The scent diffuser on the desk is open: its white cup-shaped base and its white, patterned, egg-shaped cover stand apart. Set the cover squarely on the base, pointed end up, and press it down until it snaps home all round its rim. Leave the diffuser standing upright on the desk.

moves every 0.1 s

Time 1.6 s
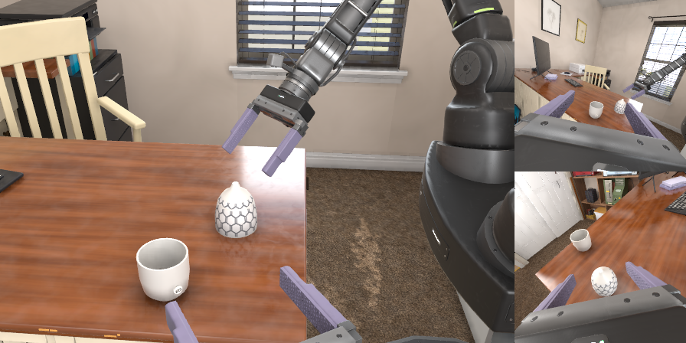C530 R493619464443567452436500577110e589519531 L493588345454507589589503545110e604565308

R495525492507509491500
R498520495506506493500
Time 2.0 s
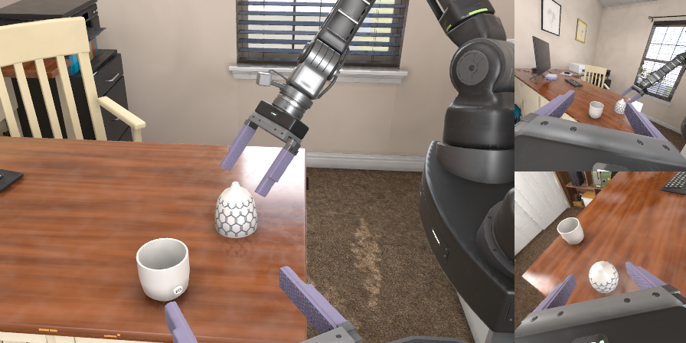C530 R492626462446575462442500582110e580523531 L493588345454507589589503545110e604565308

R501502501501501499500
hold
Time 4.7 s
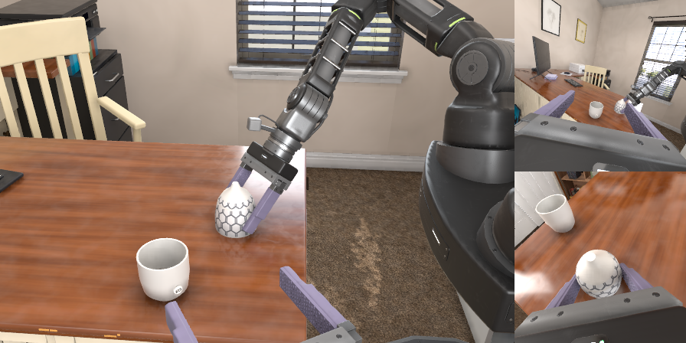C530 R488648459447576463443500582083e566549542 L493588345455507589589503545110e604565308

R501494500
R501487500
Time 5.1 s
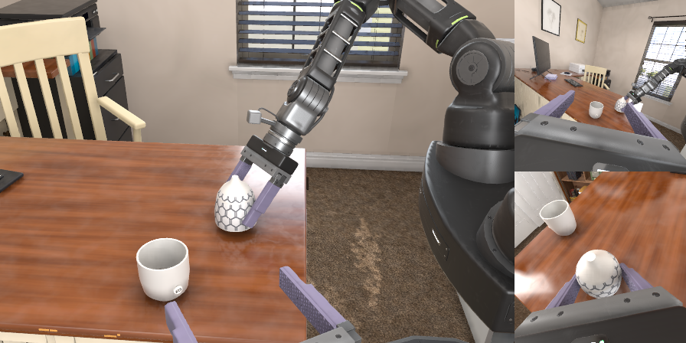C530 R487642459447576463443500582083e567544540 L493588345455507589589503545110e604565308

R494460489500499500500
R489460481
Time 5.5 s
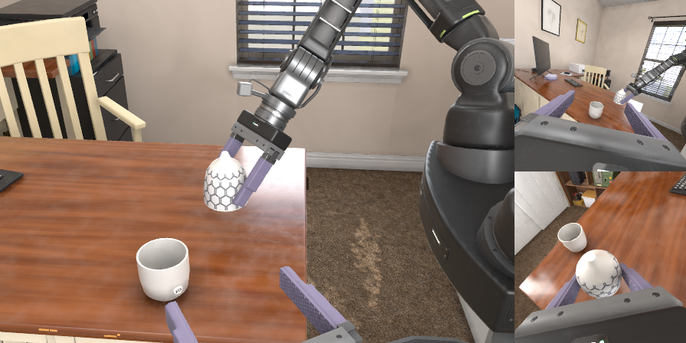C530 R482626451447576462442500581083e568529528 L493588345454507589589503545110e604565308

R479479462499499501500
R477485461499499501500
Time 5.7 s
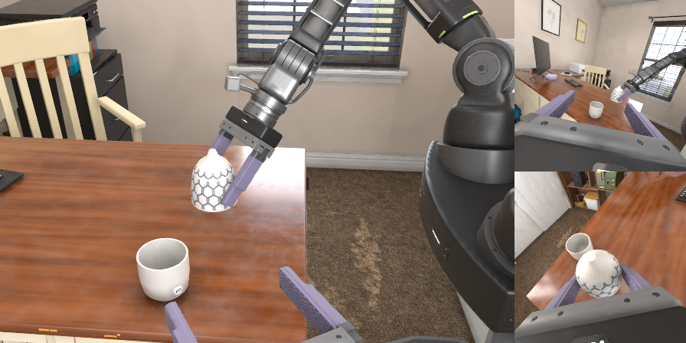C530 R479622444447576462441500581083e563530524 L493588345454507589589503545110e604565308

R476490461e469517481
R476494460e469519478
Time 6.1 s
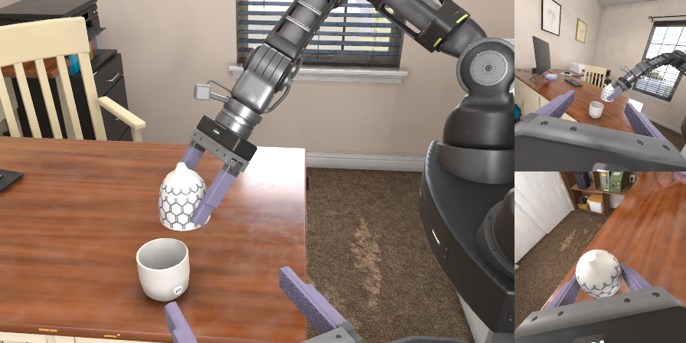C530 R467619424448576461440500580083e549538514 L493588345454507589589503545110e604565308

R482506469
R486509477
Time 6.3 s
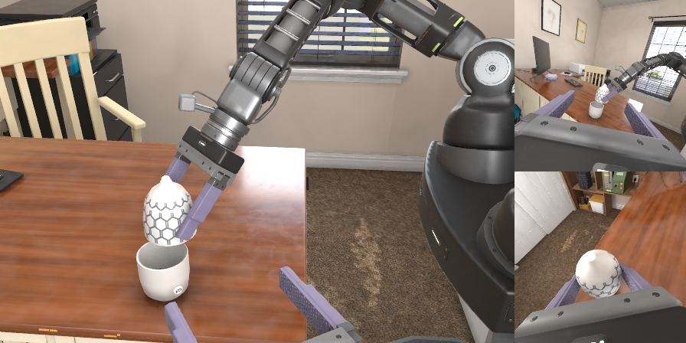C530 R462621416448576461440500580083e544541508 L493588345454507589589503545110e604565308

R492509487
R497507495
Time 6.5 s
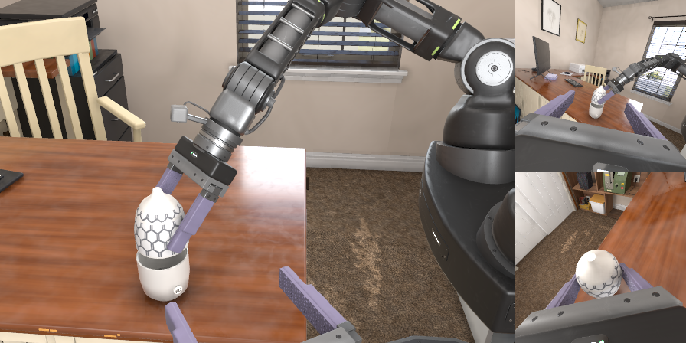C530 R460623413448576461440500580083e542544505 L493588345454507589589503545110e604565308

R500504499
hold
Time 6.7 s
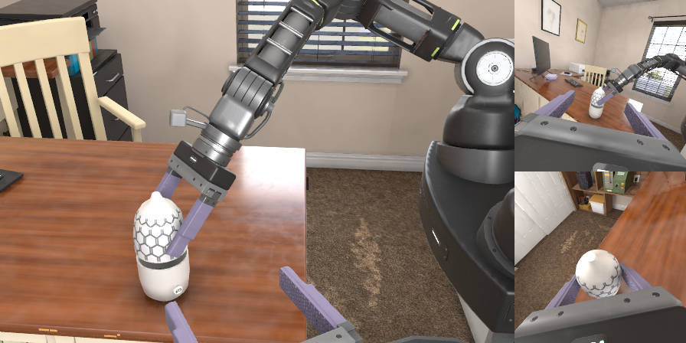C530 R460624412448576461440500580083e541544505 L493588345454507589589503545110e604565308

hold
hold
R501500502
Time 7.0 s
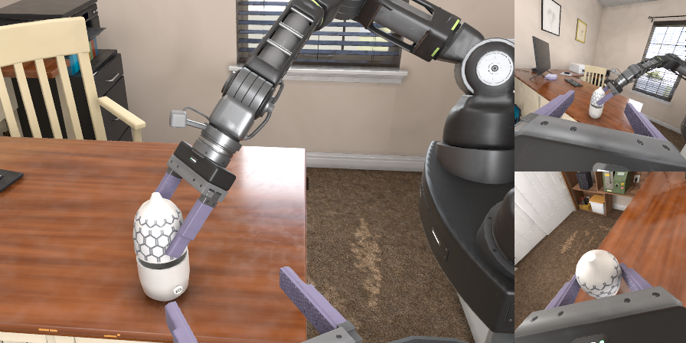C530 R460624412447576461440500580083e541544505 L493588345455507589589503545110e604565308

R501502502499499499500
R500504501
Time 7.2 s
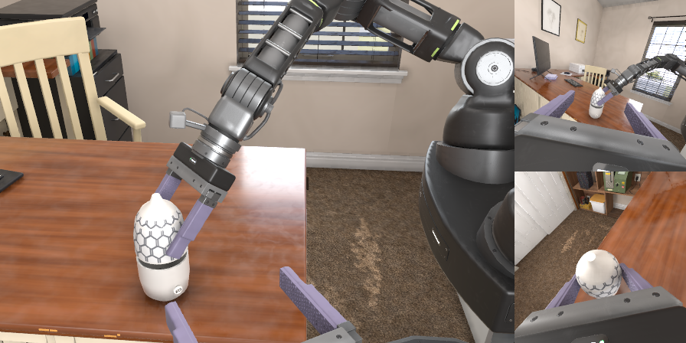C530 R460625413448576460439501579083e541545505 L493588345455507589589503545110e604565308

R500504500500500500500
R502505500
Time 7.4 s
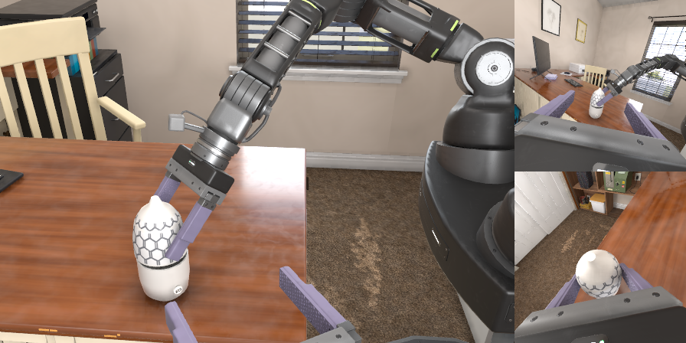C530 R459626412448576460439501580083e541546505 L493588345455507589589503545110e604565308

R502505501
R501504501
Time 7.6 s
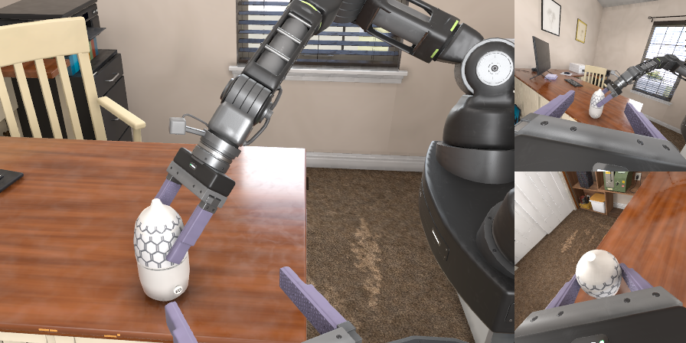C530 R460628412448576460439500580083e541546505 L493588345455507589589503545110e604565308

R501504502
R501505502
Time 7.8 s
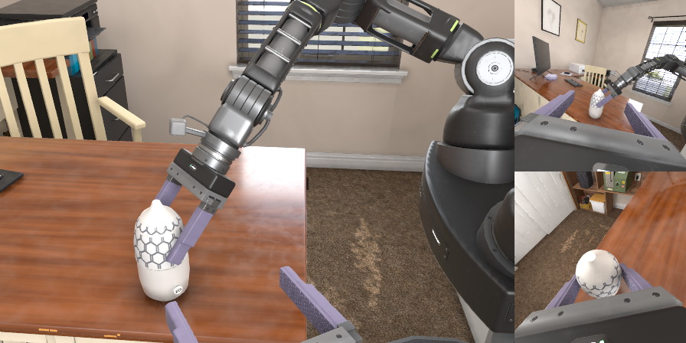C530 R460628412448575460439500580083e540546504 L493588345455507589589503545110e604565308

R501507502
R502510502
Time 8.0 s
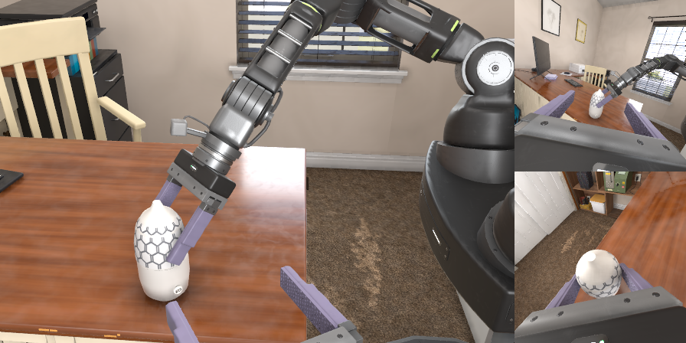C530 R460628412448575460439500580083e540546505 L493588345455507589589503545110e604565308

R501512502
R500499501500500500500
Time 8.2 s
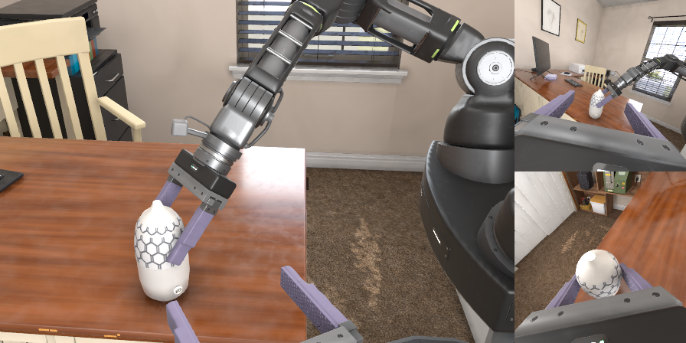C530 R460628412447575460439500580083e540546505 L494588345455507589589503545110e604565308

hold
R501500500500500499500
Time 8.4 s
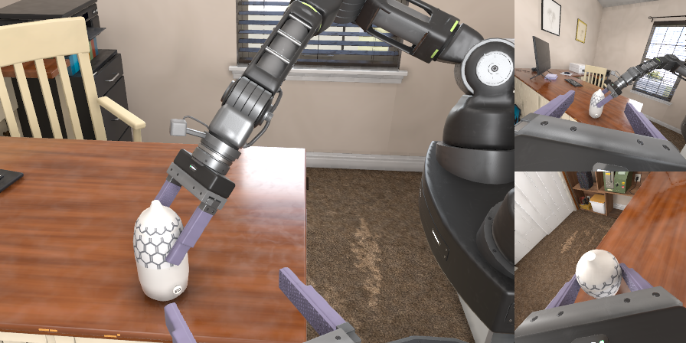C530 R459628412448575460439500580083e541546505 L493588345455507589589503545110e604565308

hold
hold
hold
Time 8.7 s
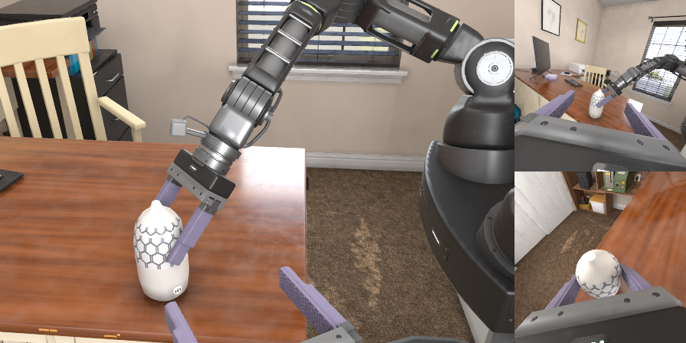C530 R460628412448575460439500580083e541546504 L493588345455507589589503545110e604565308

R502498501500500499500
R501496501
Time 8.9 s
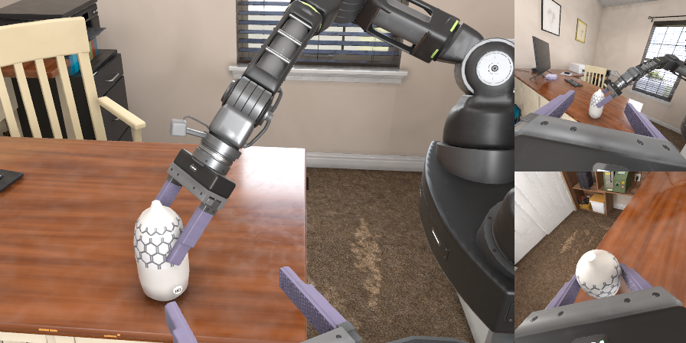C530 R460628412448576460439500580083e541546504 L493588345455507589589503545110e604565308

R501494501
R501493501
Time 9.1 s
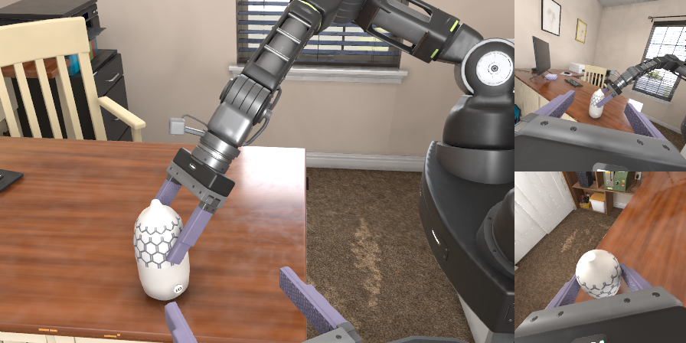C530 R460627412449576460439501580083e541546504 L493588345455507589589503545110e604565308

R501495501
hold
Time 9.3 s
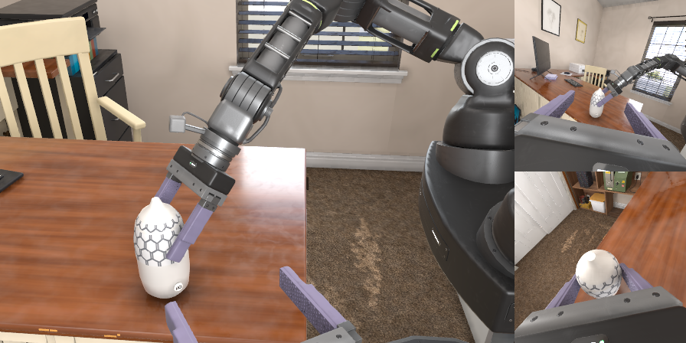C530 R460627412448576460440501580083e541545505 L493588345455507589589503545110e604565308

hold
hold
R501502501
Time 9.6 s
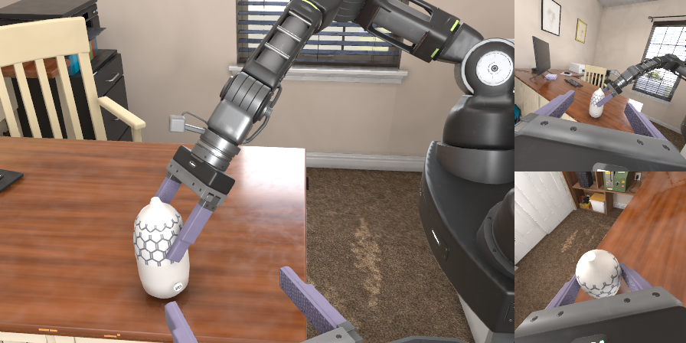C530 R460627412448576460439500580083e541545504 L493588345455507589589503545110e604565308

R501506501500500500527
hold
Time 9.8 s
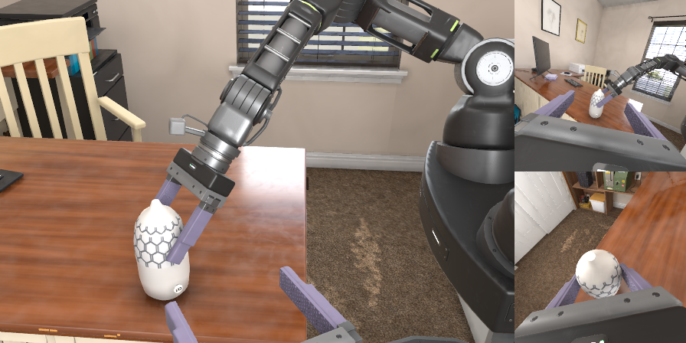C530 R460628412448576460439500580083e540546504 L493588345455507589589503545110e604565308

hold
hold
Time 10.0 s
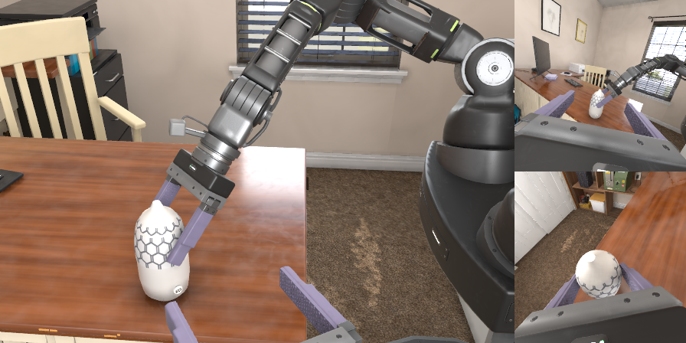C530 R460628412448576460439500580090e540546504 L493588345455507589589503545110e604565308

R501500501
hold
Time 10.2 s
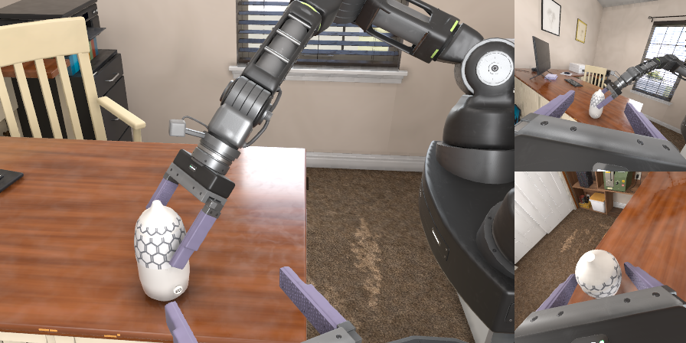C530 R460628412448576460439500580108e540546504 L493588345455507589589503545110e604565308

hold
hold
R502498501
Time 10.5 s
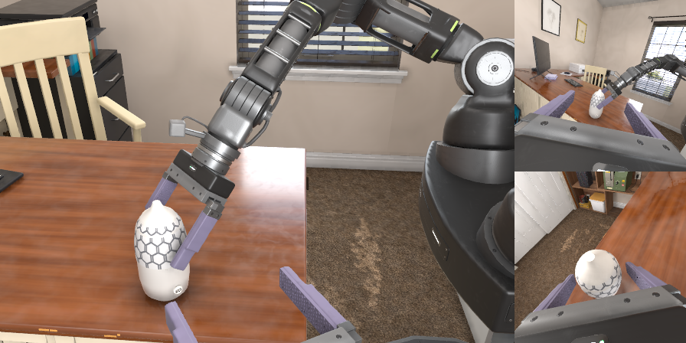C530 R460628412448576460439500580110e540546504 L493588345455507589589503545110e604565308

R503493502
R506486504
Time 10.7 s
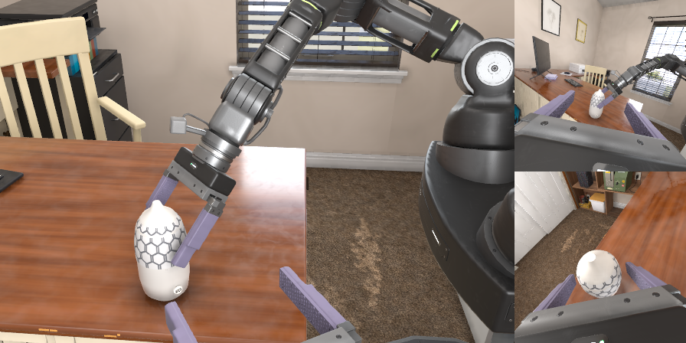C530 R460627413448576460439501580110e541545505 L493588345455507589589503545110e604565308

R511475509
R515465513
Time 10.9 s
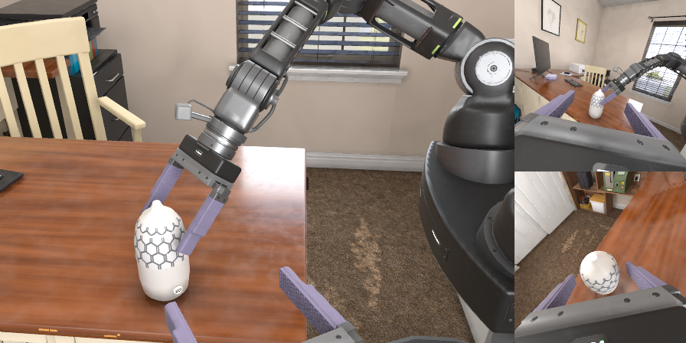C530 R462622414448576460440501580110e543542507 L493588345455507589589503545110e604565308

R519462515
R523462516
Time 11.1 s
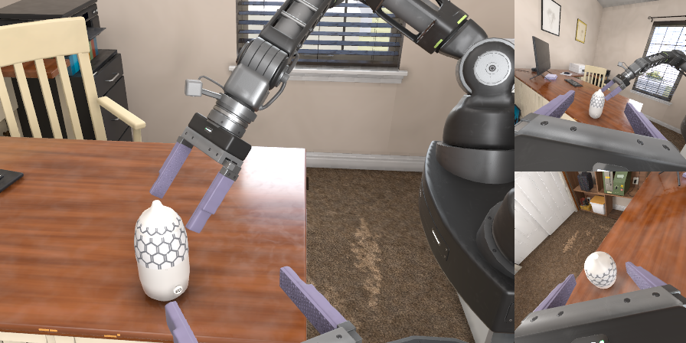C530 R467612418448576460440500580110e548536510 L493588345455507589589503545110e604565308

R524465518
R523469518
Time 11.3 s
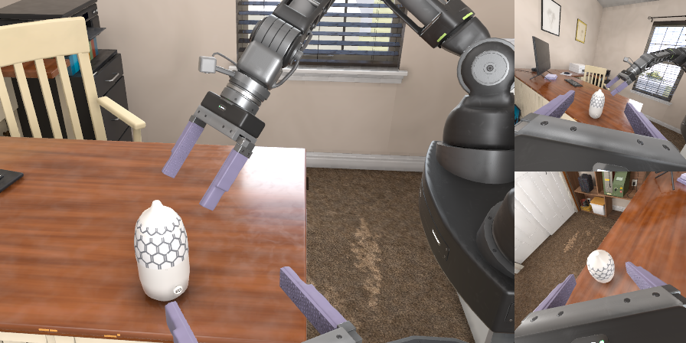C530 R472605422448576460440500580110e554531514 L493588345455507589589503545110e604565308

R518478514
R512486509
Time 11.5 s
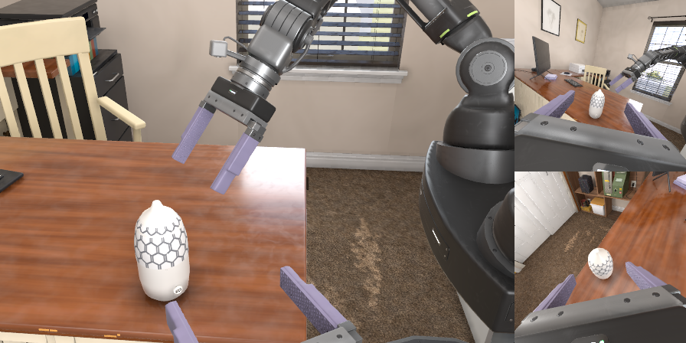C530 R475601424448576461440500580110e559527517 L493588345455507589589503545110e604565308

R506493504
hold
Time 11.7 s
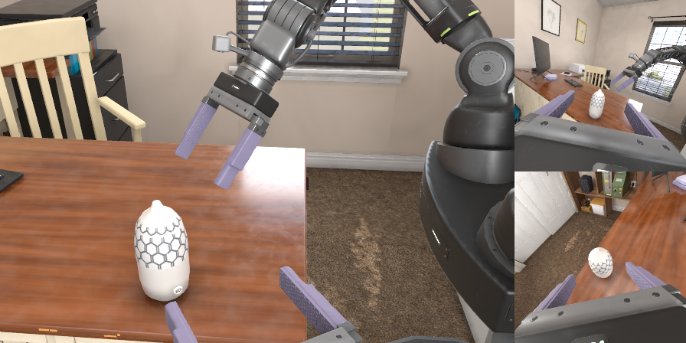C530 R477600425448576460440500580110e561526518 L493588345455507589589503545110e604565308

hold
R501499501
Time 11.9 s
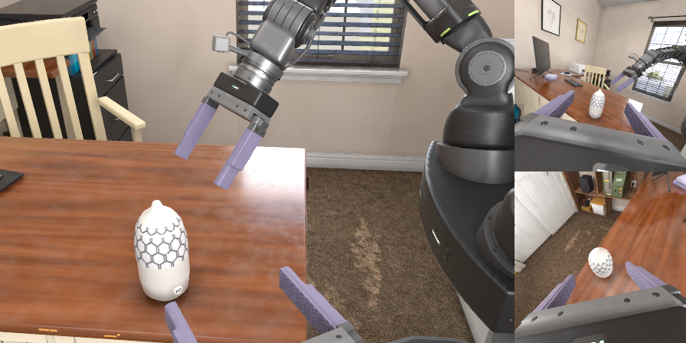C530 R476600425448576460439500580110e561526518 L493588345455507589589503545110e604565308

hold
hold
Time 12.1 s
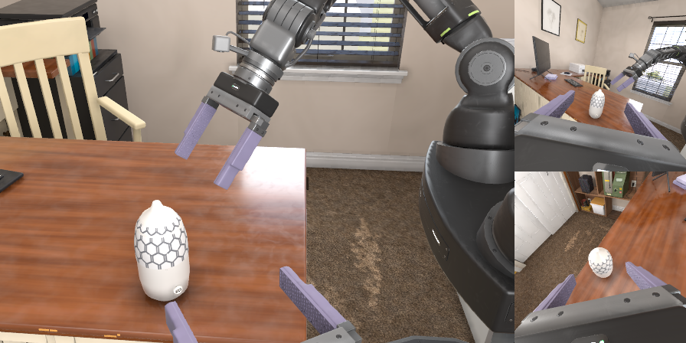C530 R477600425448576460439500580110e561526518 L493588345455507589589503545110e604565308

hold
hold
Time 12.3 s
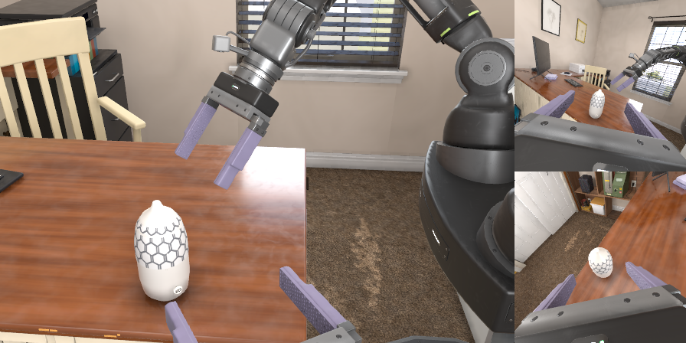C530 R476600425448576460439500580110e561526518 L493588345455507589589503545110e604565308

hold
hold
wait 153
done
